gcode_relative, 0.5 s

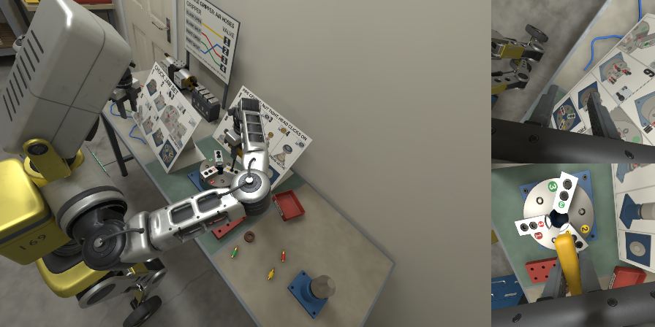R 510 -125 215, 0 0 -100, 100 -1 0, 17. L 309 270 212, 0 0 -100, 94 35 0, 43. Base. Camera 54 -445 820, 57 33 -75, 69 -69 21

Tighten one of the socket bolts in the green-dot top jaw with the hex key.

T1 G91 G1 X-0.5 Y2.0 Z16.3 A0.0 B0.1 C4.9 S0.3
